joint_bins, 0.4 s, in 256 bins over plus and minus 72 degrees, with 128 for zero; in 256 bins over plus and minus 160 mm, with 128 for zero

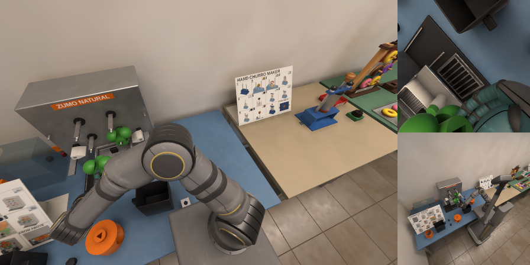R joints -38 36 42 105 -87 70 -55, 362 374 251, 100 1 -2, -2 0 -100, 32, tips 13 17 105, 18 61 105, 3 62 105. Torso joints 577. Base. Camera 11 133 784, 60 -23 -77, -36 -93 0

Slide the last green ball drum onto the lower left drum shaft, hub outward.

126 138 125 112 125 128 120 55 128 128 128 128 128 128 128 128 128 128 128 128 128
